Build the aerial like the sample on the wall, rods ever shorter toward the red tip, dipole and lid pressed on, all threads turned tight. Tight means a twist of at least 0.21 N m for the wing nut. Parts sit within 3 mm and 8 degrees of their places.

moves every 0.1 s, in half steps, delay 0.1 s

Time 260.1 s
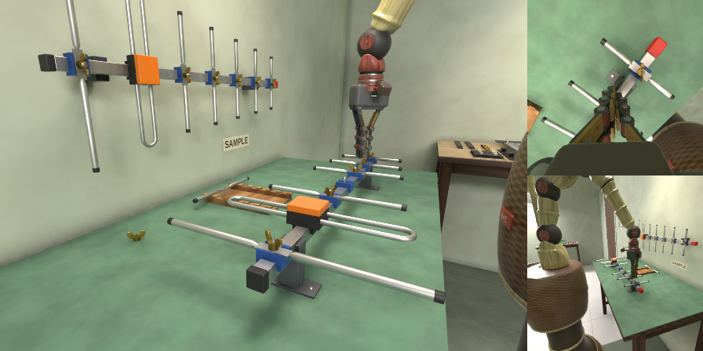C516 R569538447499600499599501517000e613382404

R515496423502474500500
R510496428500474500500
R500496451500474500500
R475498477498474500500
R453498496498474500500
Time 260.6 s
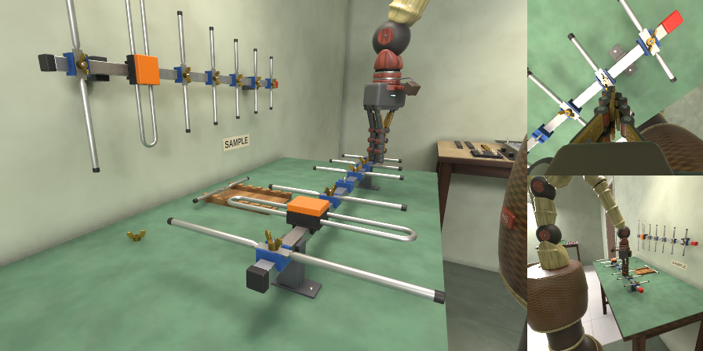C516 R572537432499600501592500540000e615379396

R442498516498472500500
R446496534500472500500
R462496550500474502500
R483496558500474502500
R505496559501474502500
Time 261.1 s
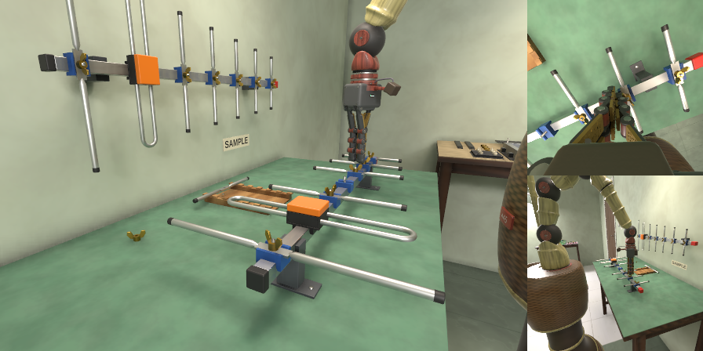C516 R559538437501600500579500562000e608383400

R524498550502474500500
R537498524502474500500
R544496499502474500500
R552496468500474500500
R559498449500474498500
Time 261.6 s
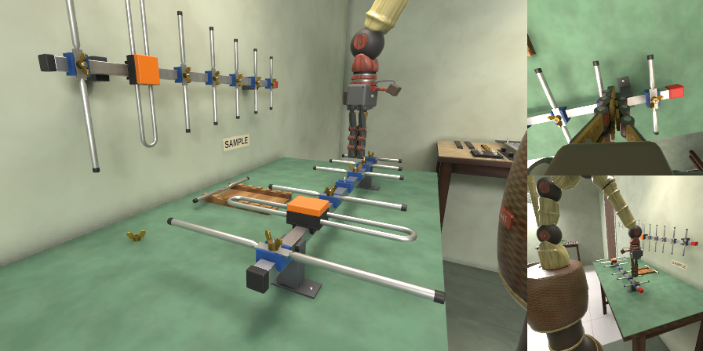C516 R565538447499600500562500579000e611383404

R550496451500474498500
R533498461500474500500
R499498465500474500500
R467498467500474500500
R444496475500474500500
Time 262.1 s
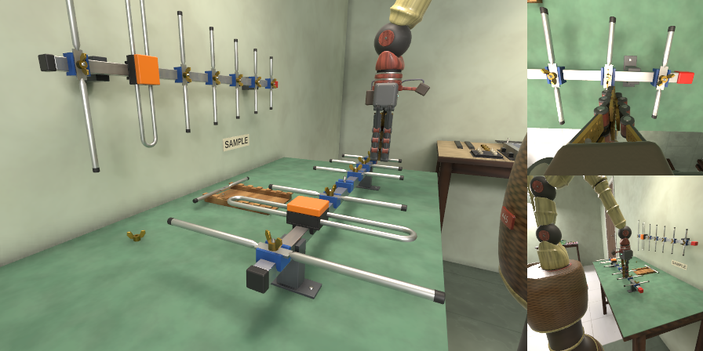C516 R574538436499600500541500591000e616379398

R437496490500474500500
R439496511500474500500
R449498528500474500500
R470498536500478502500
R492496533500486502520
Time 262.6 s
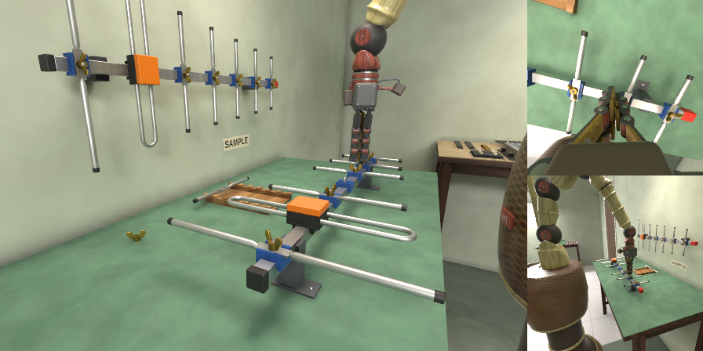C516 R559538435501600500518500598000e608382399

R506496516
R509496498500502500500
R508496494500504500500
hold
R502498499
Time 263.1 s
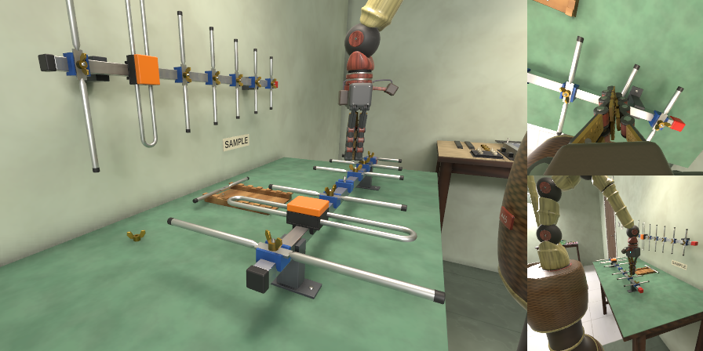C516 R558537439500600500513500599001e607383400

hold
hold
hold
R517496498500516500500
R530496497502532500489
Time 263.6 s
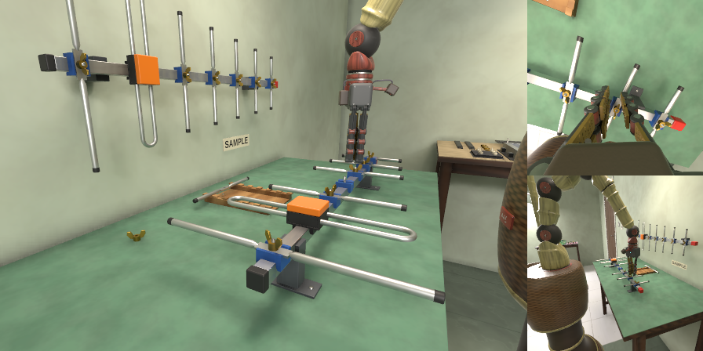C516 R558537439500600500513500599020e607383400

R536494497502538500500
R532492496500538500500
R519496497500548500500
R506498500500560500500
R500498500500566500500
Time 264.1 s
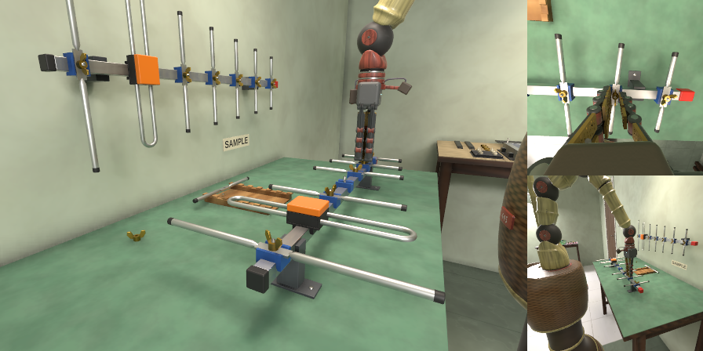C516 R565537438500600500547500588011e611381399

R500496500500566500500
R502496499500566502500
R502496499500566502497
R502496499498566500500
R502496499498566500500
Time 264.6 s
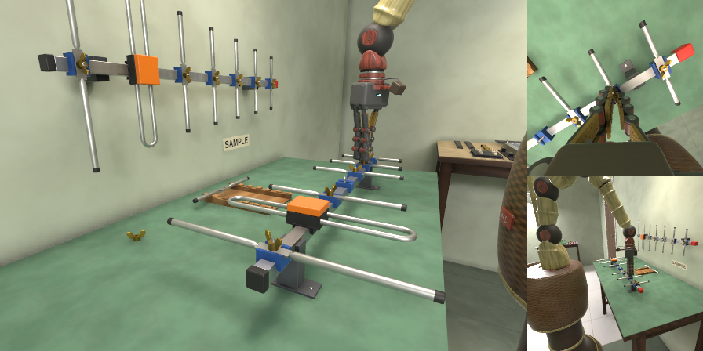C516 R565537438500600500589500546008e612381399

R502498500500566500508
R502498499500566500500
R500498498500566500500
R500496500500566502500
R500496500500566502500
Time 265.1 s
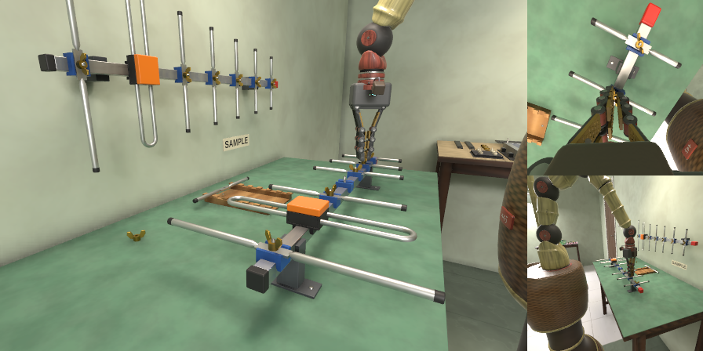C516 R566537438500600500599500487005e611381400

R500496498500568500500
R500498498500568500500
R500498498500564500500
R500498498500478500500
hold
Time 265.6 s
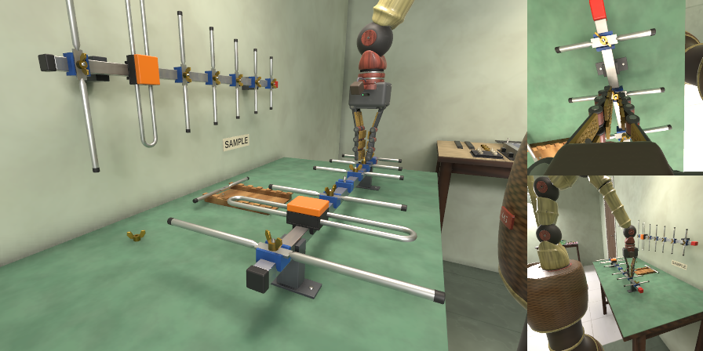C516 R566537438500600500575500434010e611381400

R500496498
hold
hold
R500496500500500500515
hold
hold
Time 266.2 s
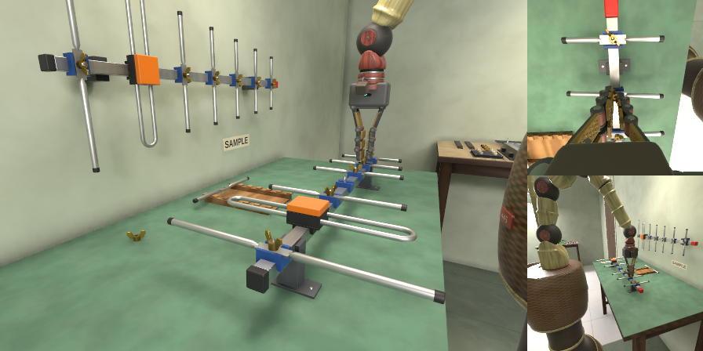C516 R566537438501600500587499450007e611381400

hold
hold
hold
R502492499
R502484499
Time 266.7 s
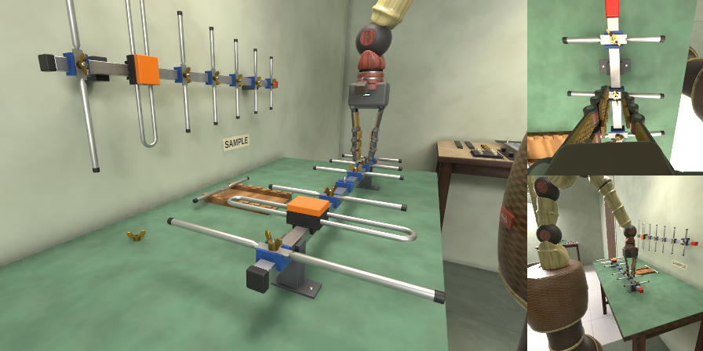C516 R565537438501600500587499450022e611381400

R497472497
R485464496501500502500
R460466496
R429480494501500504500
R401492491502500507500
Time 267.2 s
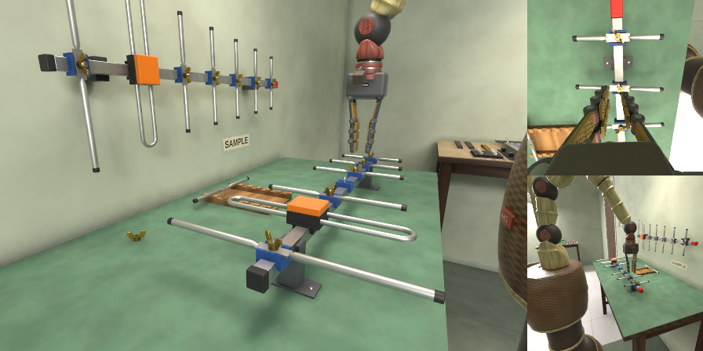C516 R561530438500600501587501450022e612378397

R385498489504500507500
R377496489504500507500
R373496488504500509500
R373498488505500512500
R375502489505500512500
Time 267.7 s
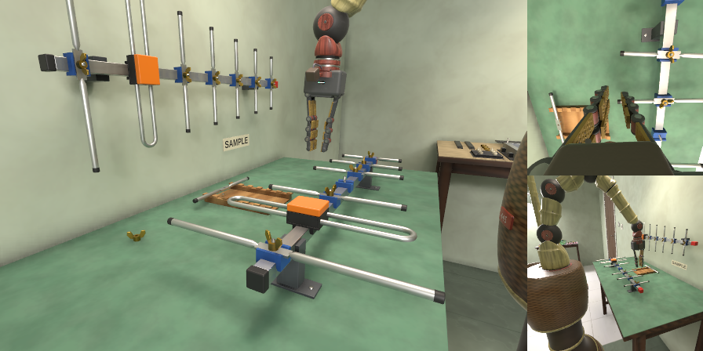C516 R530530436494600504587507450022e598385396

R374510491504500509500
R374522491504500509500
R372534490503500511500
R377542489505500512500
R388544492506500510500
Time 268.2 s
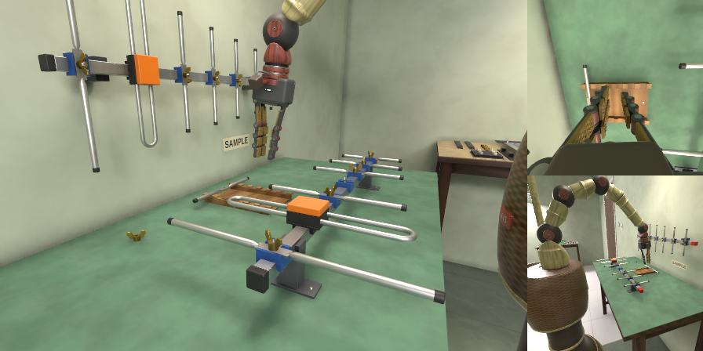C516 R496535433488599508586515451022e580399395

R411544494504498509500
R437540496
R469532498500500506500
R489518501
R501508502
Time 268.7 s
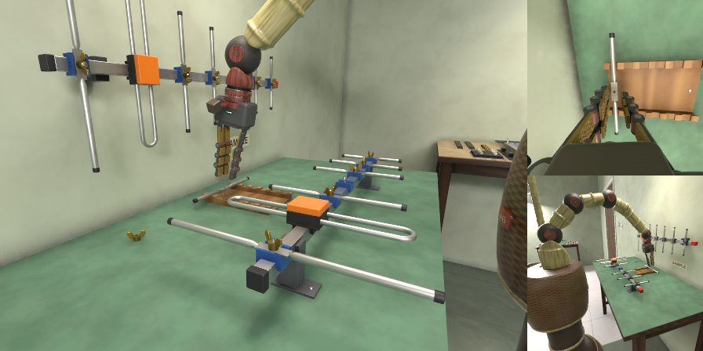C516 R475547431483598510585520451022e567415395

R501502502
hold
hold
hold
hold
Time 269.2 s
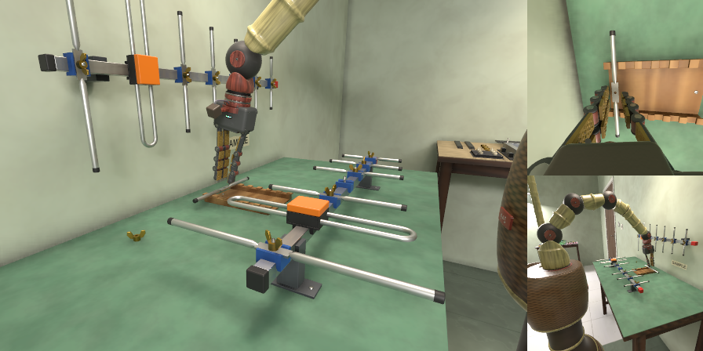C516 R474549431482598510585521451022e566416395

hold
R504496501
hold
R503496503
hold
R504496501
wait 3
R504498499
hold
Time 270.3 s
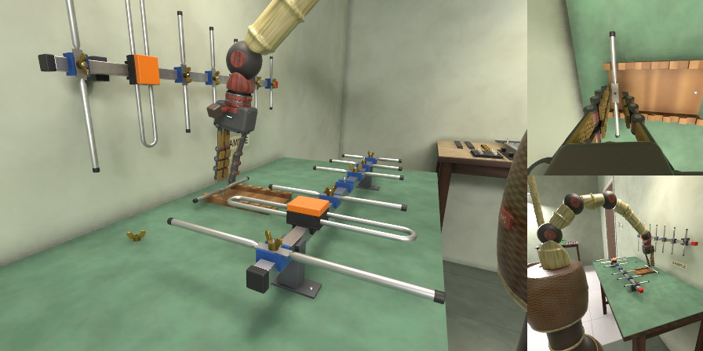C516 R474549431482598510585521451022e567416395

hold
R502500500
R500506500
R500514502
R499518504
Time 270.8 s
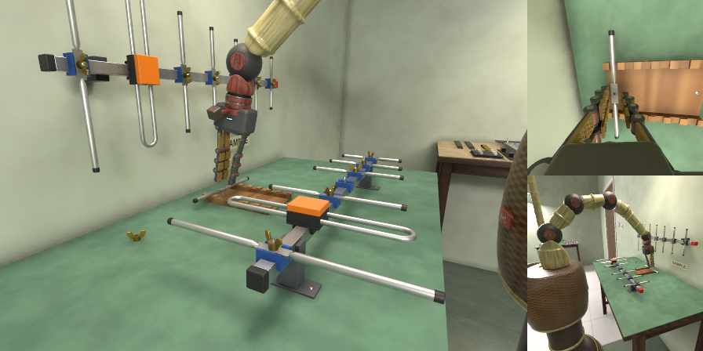C516 R474550431482598510585521451022e566417395

R499520504
R499518504
R500512502
hold
R502498500
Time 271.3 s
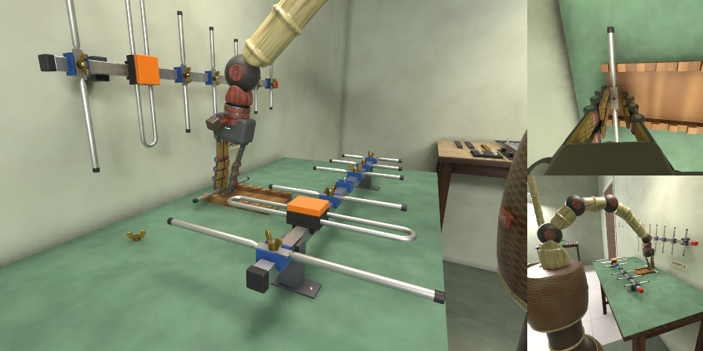C516 R473556432482598510585521451022e564421396

R502496500500500500488
hold
hold
hold
R504496501
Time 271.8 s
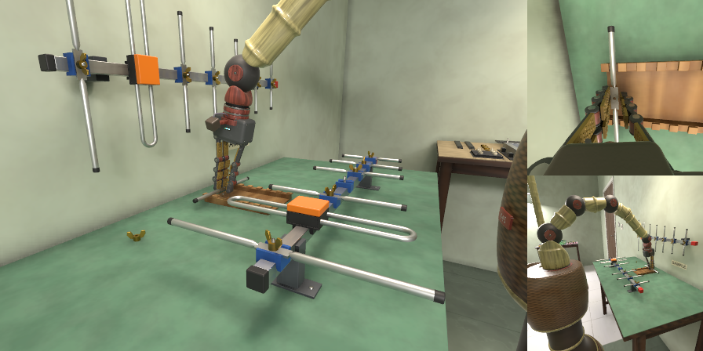C516 R473556432482598510585521451015e564422396

hold
hold
R502496500500500500496
R502496500500500500505
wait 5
R514476495
R526452488
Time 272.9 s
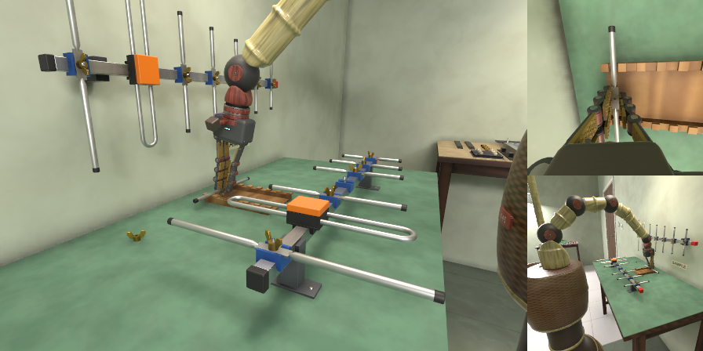C516 R473556432482598510585521451013e564422396

R550414474500494500500
R574396461500486498500
R591408453500466494500
R600444449499444489500
R609478445499424489500
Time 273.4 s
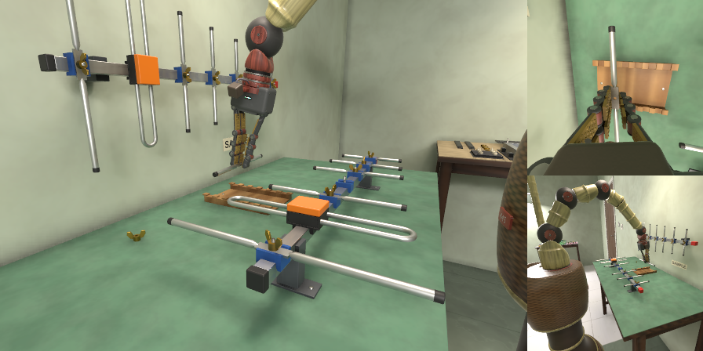C516 R488536424481598509590521462013e577400390

R618494442498410491500
R623500439498404493500
R626500437497404495500
R623500439496406499500
R619500440494408500500
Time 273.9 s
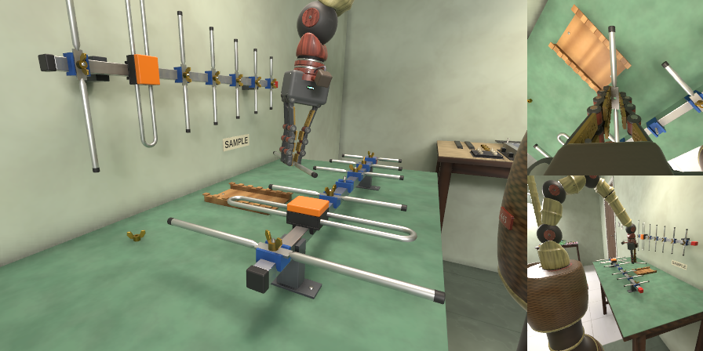C516 R518533408485599495591516538013e594386386

R600500449493420502500
R578502460495438503500
R550506476498460501500
R525508490498480500500
R507504498
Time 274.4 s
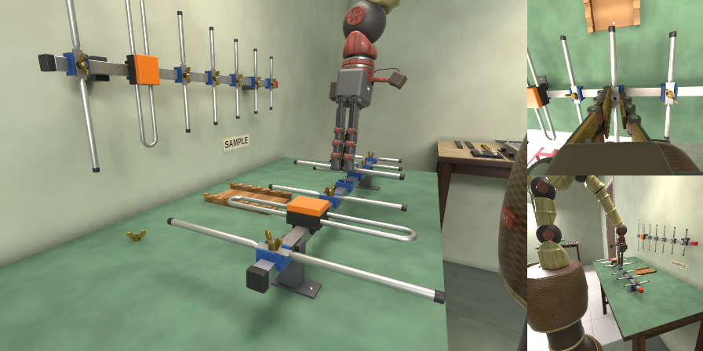C516 R541534396489598483551520584013e606381383

hold
hold
hold
hold
R501500502
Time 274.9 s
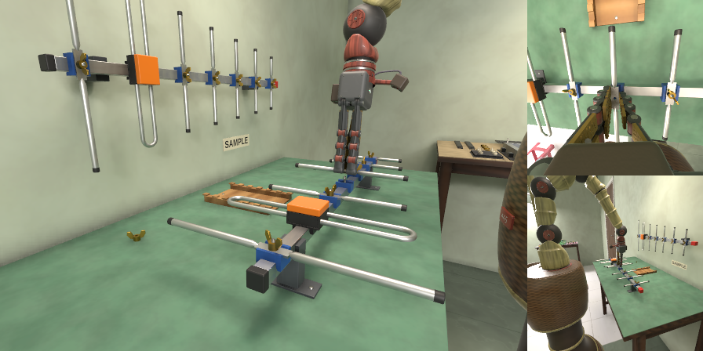C516 R541535395490598482549520585013e606382384

R500502502
R500506502
R502508500
R502508500
R502506500
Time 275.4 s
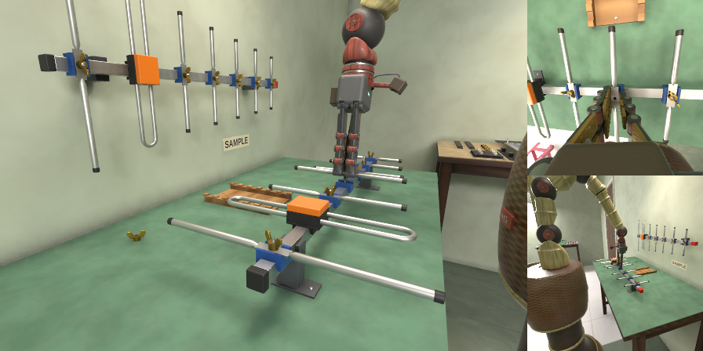C516 R541537395490598482549520585013e604383384

R502506500
R504506501
hold
hold
R504498501500500502510
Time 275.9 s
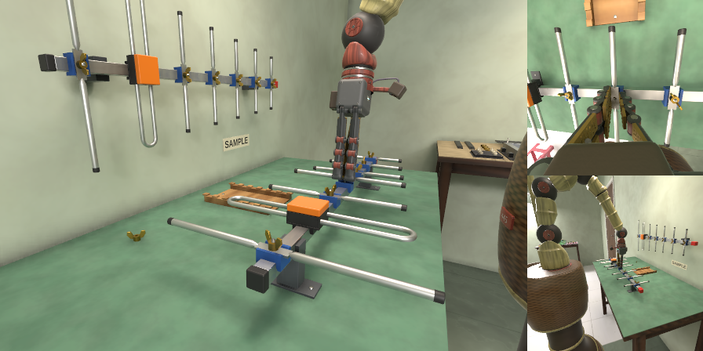C516 R541539396490598482549520585013e603384384

R504498501500500502507
hold
hold
hold
R502486499
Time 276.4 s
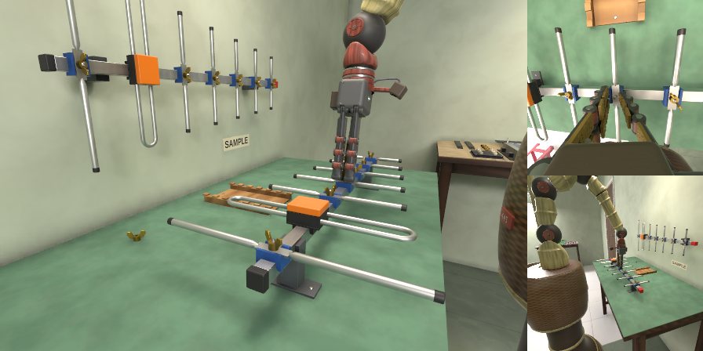C516 R541538396489598482548521585022e604384384

R502474499
R494464499500498500500
R481464493502494500500
R449476483503488503500
R419490471507480506500
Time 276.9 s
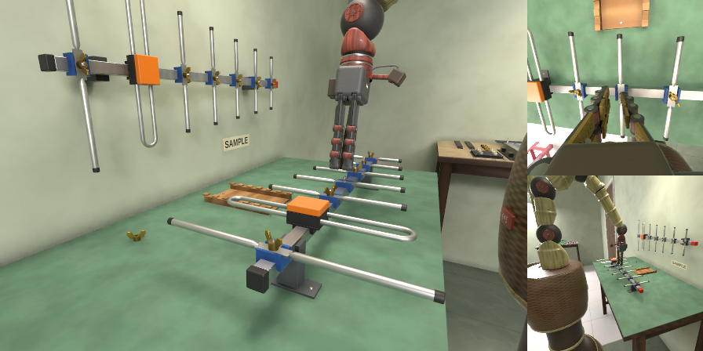C516 R538532394489598483546520587020e606381383

R394498462509474506500
R379498457508470508500
R374496453508468508500
R374494453510468509500
R375494456510468509500
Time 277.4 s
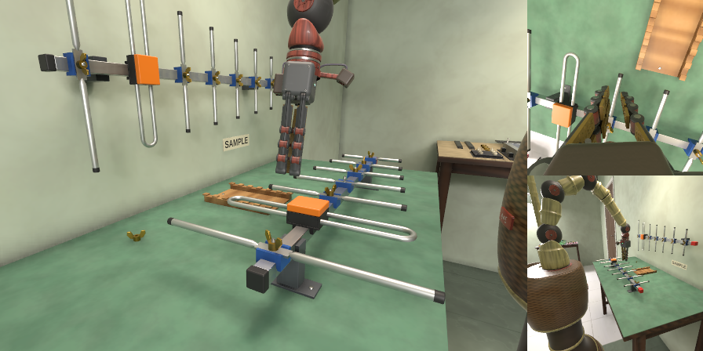C516 R507532383488599488521515597020e591388377

R373496455510468509500
R373504455508468508500
R373512455508468508500
R377524456510468509500
R384530460510470509500
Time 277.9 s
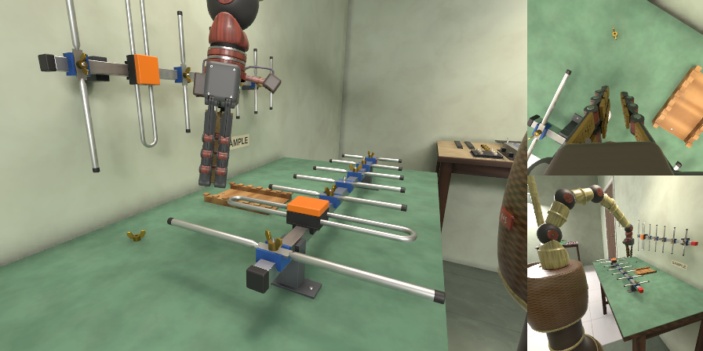C516 R473534371486599493491506599020e571403370

R409534468508476508500
R430532482505484505500
R443522506503492505500
R447516523501496504500
R453522531
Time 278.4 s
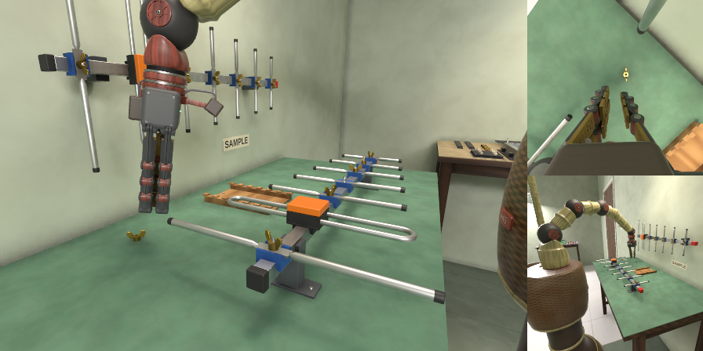C516 R450543367484599496475499597020e557423365

R462532527
R480532515
R495524505
R504508501
hold
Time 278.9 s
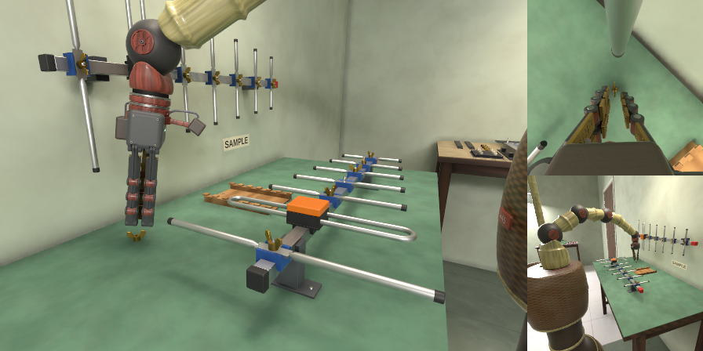C516 R443551371483599496475500597020e551436368

R502494500
hold
R502500500
R500502500
R497508497
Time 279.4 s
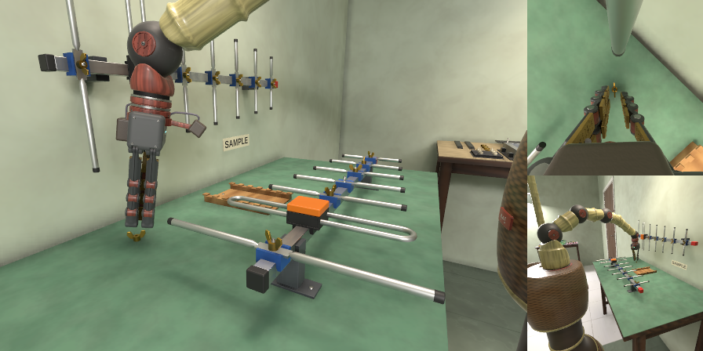C516 R443552371483598496475499597020e551437368

R495516497
R496524499500500500480
R498518500
R502510500
hold
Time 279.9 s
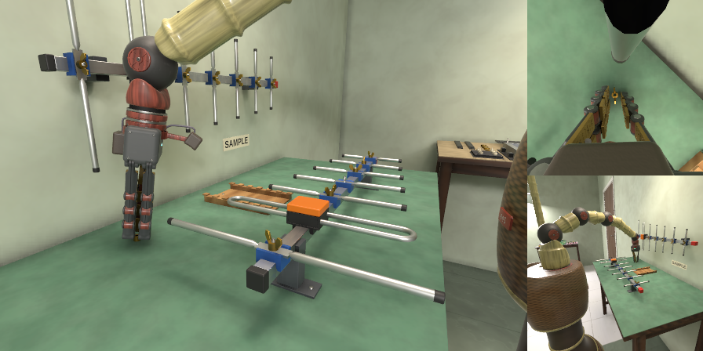C516 R441557370483599496475500597019e549443368

hold
hold
hold
R504494501
R508492500
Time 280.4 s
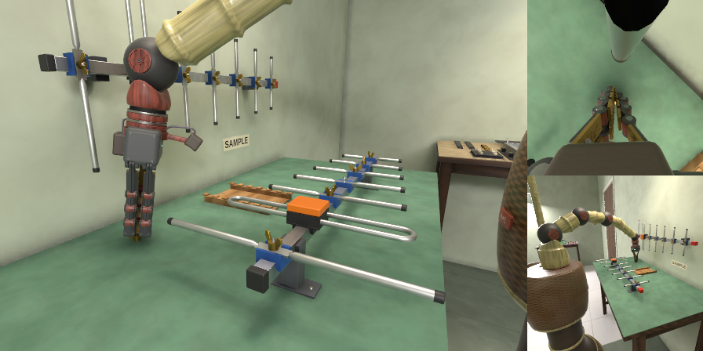C516 R441557370483598496475499597002e549443368

R524488496
R542488490
R549490488
R544496491
R528502495
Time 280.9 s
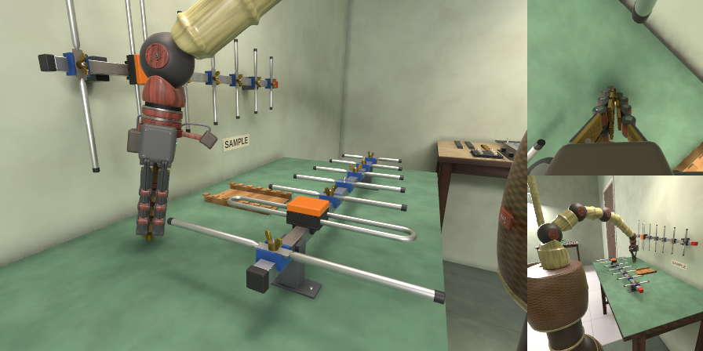C516 R449556368482598496475499597001e552434367

R511504499
R502502500
R502498500498500500514
hold
R506496501500500500500
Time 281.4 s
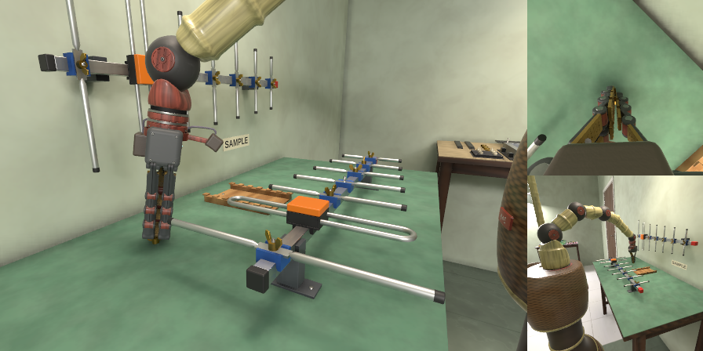C516 R451557368483598495475500597001e553433367

hold
hold
hold
hold
hold
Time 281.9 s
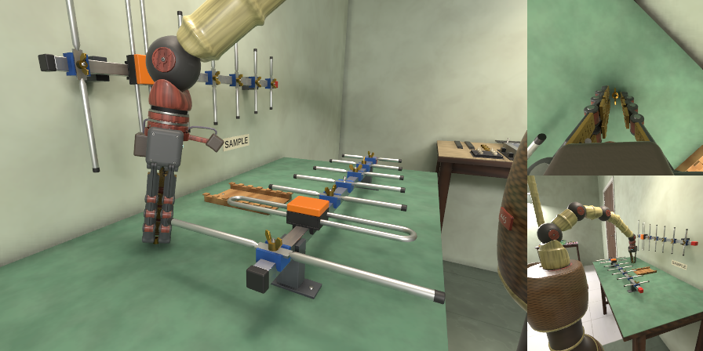C516 R451557368483599496475500597020e553433367

R504494501500500500504
R502486500
R502476500
R500470500501500494500
R498472500503500488500
R494482499504500483500
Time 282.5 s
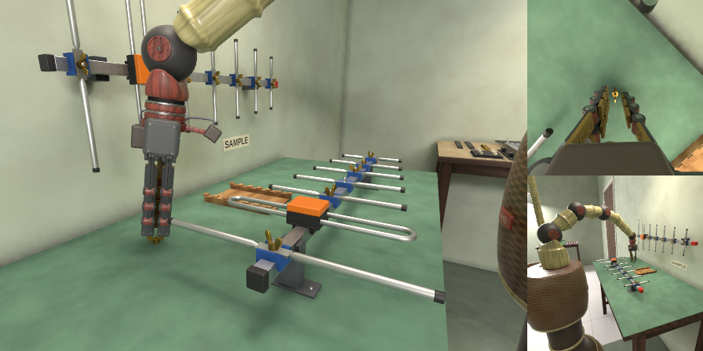C516 R451553368486599496475500597024e553432366

R496492499505500479500
R498498500504500483500
R500496500502500490500
R504494501
hold
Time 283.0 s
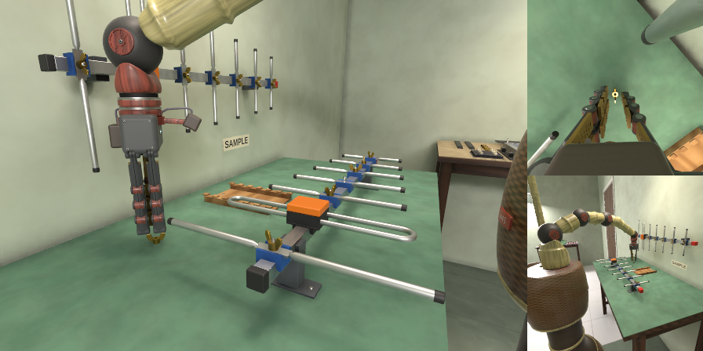C516 R449552367500600500475500597024e548443365

hold
hold
R504502501500502500500
R506510501500504500500
R506522501
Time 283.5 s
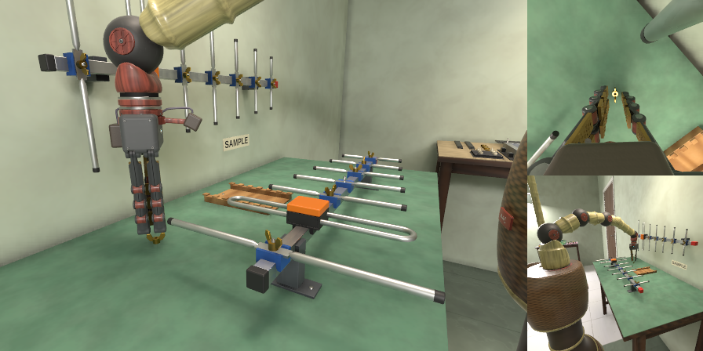C516 R449553367500600500476500597024e548443365

R504528501500502500500
R504524501
R504512501
R506504500
hold
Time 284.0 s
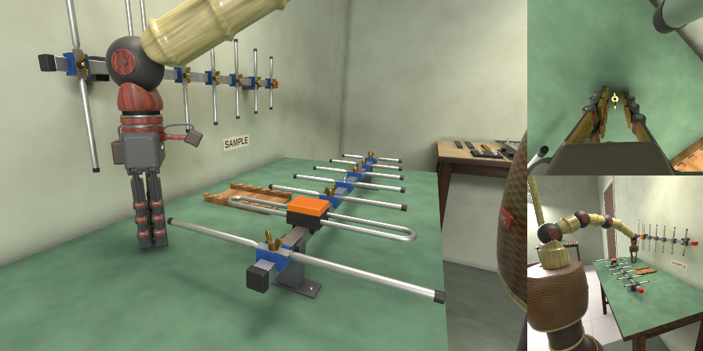C516 R449559368500600500477500597024e547448365

hold
R504496501500500500482
hold
hold
hold
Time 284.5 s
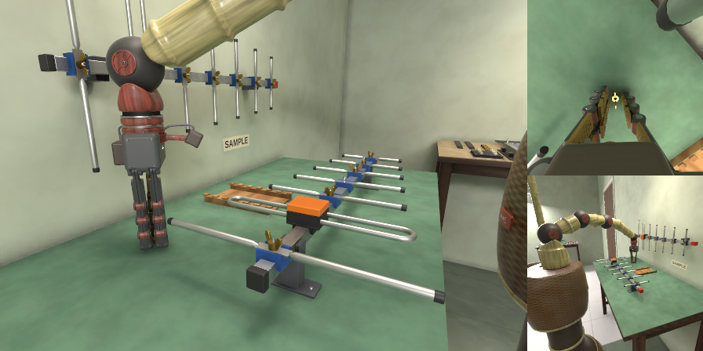C516 R449559367500600500477500597022e547448365

hold
R504494501
hold
hold
hold
